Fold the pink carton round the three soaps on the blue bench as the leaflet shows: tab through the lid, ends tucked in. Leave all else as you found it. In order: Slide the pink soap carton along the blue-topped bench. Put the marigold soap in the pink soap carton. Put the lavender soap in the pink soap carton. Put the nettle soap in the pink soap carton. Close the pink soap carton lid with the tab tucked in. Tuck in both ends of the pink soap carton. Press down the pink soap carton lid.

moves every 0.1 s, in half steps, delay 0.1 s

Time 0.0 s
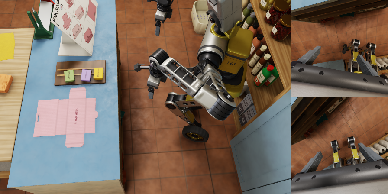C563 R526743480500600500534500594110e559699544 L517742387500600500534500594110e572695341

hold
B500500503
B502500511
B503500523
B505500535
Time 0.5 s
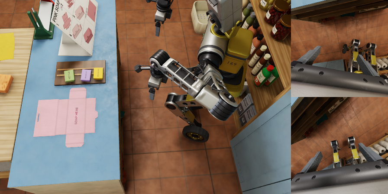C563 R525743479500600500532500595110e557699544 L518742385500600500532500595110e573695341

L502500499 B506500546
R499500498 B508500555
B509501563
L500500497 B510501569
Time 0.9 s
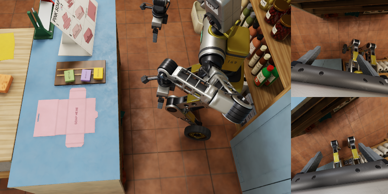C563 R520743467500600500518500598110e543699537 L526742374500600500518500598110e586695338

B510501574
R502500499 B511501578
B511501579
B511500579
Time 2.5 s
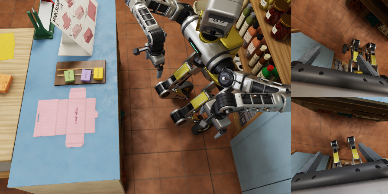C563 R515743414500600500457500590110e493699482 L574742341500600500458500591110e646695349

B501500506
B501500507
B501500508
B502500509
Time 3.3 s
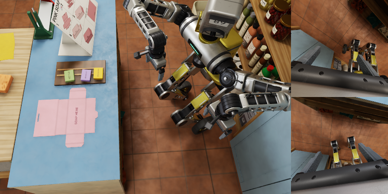C563 R516743410500600500453500588110e490699477 L579742340500600500453500588110e650695351

B502500515
B502500516
B502500517
B502500517
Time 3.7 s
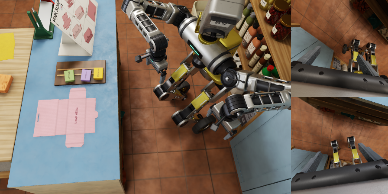C563 R517743406500600500449500586110e488699472 L584742339500600500449500586110e653695353

B502500517
B503500518
B503500518
B503500518
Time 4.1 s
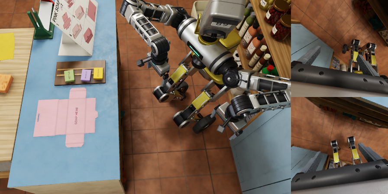C563 R519743402500600500444500583110e487699466 L589742339500600500444500583110e658695356

B502500518
B502500517
B502500517
B502500516
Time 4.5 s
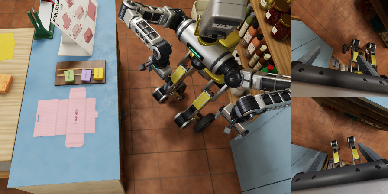C563 R521743398500600500440500580110e485699460 L594742338500600500440500580110e662695359

B502500516
B502500515
B502500514
B502500513
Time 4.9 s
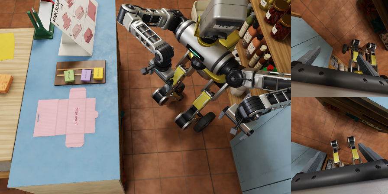C563 R522743394500600500436500577110e484699455 L598742338500600500436500577110e665695362

B502500512
B502500511
B502500509
B501500508
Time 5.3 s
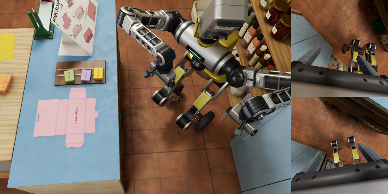C563 R524743391500600500434500575110e483699450 L601742338500600500434500575110e668695365

B501500506
B500500505
B500500503
B500500502
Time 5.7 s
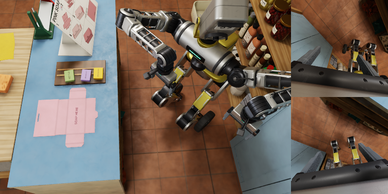C563 R524743390500600500432500574110e483699448 L603742338500600500432500574110e669695366

hold
hold
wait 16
B504500502
B515500510
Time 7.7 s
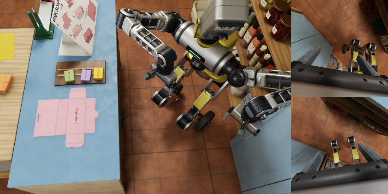C563 R525743390500600500432500573110e483699448 L603742338500600500432500574110e669695366

B528501520
B536501525
B532500521
B517500512
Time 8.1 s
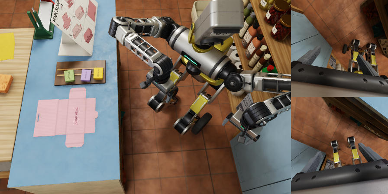C563 R519743378500600500428500569110e476699436 L601743331500600500428500570110e666695363

hold
B499500500
B501500501
B503500502
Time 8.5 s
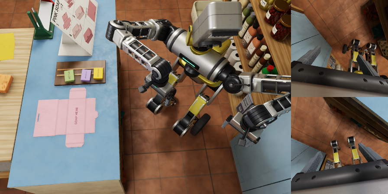C563 R519743375500600500427500568110e473699430 L601742329500600500427500569110e664695362

B504500503
B506500504
B507500504
B507500505
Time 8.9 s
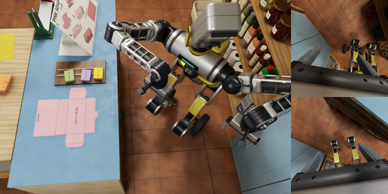C563 R518743373500600500426500568110e472699428 L600742328500600500427500568110e664695362

B508500505
B509500506
B509500506
B510500507
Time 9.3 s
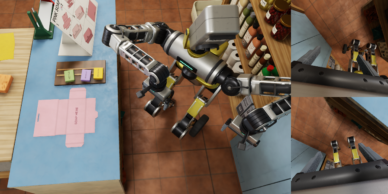C563 R516743369500600500425500567110e470699424 L600742326500600500425500567110e663695360

B510500507
B510500507
B510500507
B511500508
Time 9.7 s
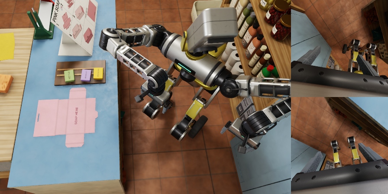C563 R515743365500600500424500565110e466699417 L599742323500600500424500565110e661695359

B511500508
B511500508
B511500507
B510500507
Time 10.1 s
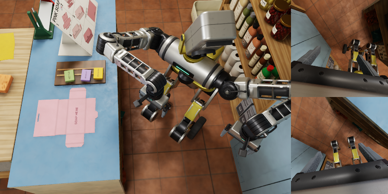C563 R513743360500600500422500563110e464699413 L599742320500600500423500563110e660695358

B510500507
B509500506
B509500506
B508500506
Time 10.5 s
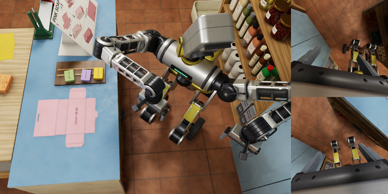C563 R512743356500600500421500562110e462699407 L598742318500600500421500562110e659695356

B508500505
B507500504
B506500504
B504501504
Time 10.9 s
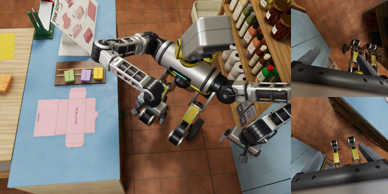C563 R511743353500600500420500560110e460699403 L598742316500600500420500561110e658695355

B503501503
B503500502
hold
hold
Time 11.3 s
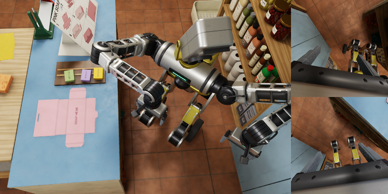C563 R511743351500600500420500560110e459699401 L598742315500600500420500560110e658695355

hold
B501500501
B502500502
B503500502
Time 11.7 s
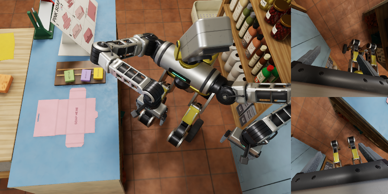C563 R511743351500600500420500560110e459699400 L598742315500600500420500560110e657695354

B504500502
B505500503
B505500503
B505500503
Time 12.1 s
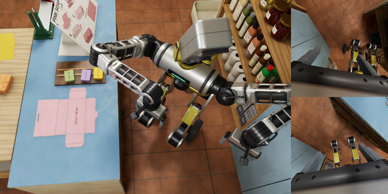C563 R510743349500600500419500559110e458699398 L598742313500600500419500559110e657695354

B505500503
B505500504
B505500504
B504500503
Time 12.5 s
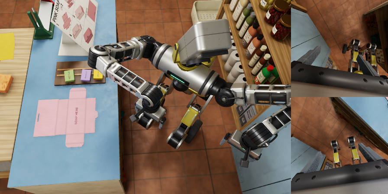C563 R510743347500600500419500558110e457699395 L597742312500600500419500558110e656695353

B504500503
B504500503
B503500502
B502500501
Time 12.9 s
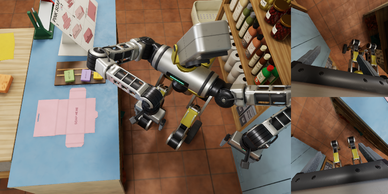C563 R509743345500600500418500558110e456699393 L597742311500600500418500558110e656695353

hold
B501500501
hold
hold
